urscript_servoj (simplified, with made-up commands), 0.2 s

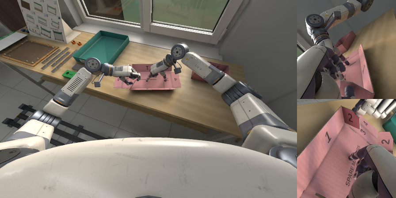R joints 57 29 -60 86 -95 72 135, 545 -49 12, 1 0 -100, 0 100 0, 72, tips 15 -13 122, 15 105 124, 6 44 74, -10 40 66, -21 39 60. L joints 34 40 -37 100 108 -61 -61, 489 73 58, 3 -52 -85, -3 85 -53, 17, tips 17 -24 107, 17 -69 107, 6 -43 75, -10 -40 66, -22 -39 59. Torso joints 552. Base. Head 0 60. Camera 112 0 517, 50 0 -87, 0 -100 0
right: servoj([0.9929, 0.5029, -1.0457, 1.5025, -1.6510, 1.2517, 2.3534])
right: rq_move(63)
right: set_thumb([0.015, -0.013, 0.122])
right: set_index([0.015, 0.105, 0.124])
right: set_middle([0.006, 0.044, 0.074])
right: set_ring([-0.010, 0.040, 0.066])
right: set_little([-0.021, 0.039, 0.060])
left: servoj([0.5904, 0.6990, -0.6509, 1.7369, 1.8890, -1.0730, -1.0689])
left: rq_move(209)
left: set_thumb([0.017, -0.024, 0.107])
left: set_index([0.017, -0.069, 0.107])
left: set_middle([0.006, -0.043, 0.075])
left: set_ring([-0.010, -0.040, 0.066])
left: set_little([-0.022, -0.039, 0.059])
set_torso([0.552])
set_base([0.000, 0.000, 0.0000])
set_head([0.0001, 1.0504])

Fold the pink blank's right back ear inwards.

right: servoj([0.9820, 0.4894, -1.0690, 1.4669, -1.6727, 1.2504, 2.3403])
right: rq_move(103)
right: set_thumb([0.012, -0.007, 0.123])
right: set_index([0.016, 0.091, 0.127])
right: set_little([-0.021, 0.039, 0.061])
left: servoj([0.6673, 0.7243, -0.6379, 1.6780, 1.8986, -1.1424, -1.0378])
left: rq_move(211)
left: set_thumb([0.017, -0.024, 0.106])
left: set_index([0.017, -0.069, 0.108])
left: set_middle([0.006, -0.044, 0.074])
left: set_little([-0.021, -0.039, 0.060])
set_torso([0.551])
